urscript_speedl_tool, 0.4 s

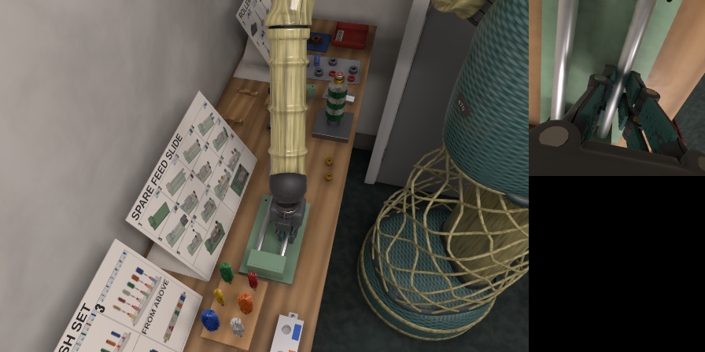R 14 970 501, -1 100 0, 97 1 -25, 15. Base. Camera 1021, -4 82 58, 100 5 0

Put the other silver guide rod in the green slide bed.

speedl(in_tool([-0.026, 0.000, 0.000, 0.00, 0.00, 0.00]), a=5)
rq_move(255)
set_base([0.000, 0.000, 0.000])
